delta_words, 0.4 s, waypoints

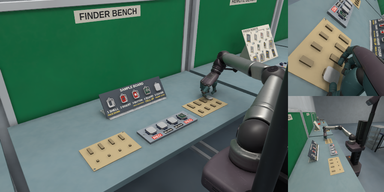R 368 603 1167, 0 100 0, -81 0 -59, 28, tips 16 17 107, 16 77 108, 6 43 74, -10 41 66, -22 39 60. Base. Camera 625, -1 46 89, 100 1 0

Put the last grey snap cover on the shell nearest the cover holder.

R down 13 away 1 ccw 1 close 4t500502500i500498500m500500500r500499500l500500500 B500500501
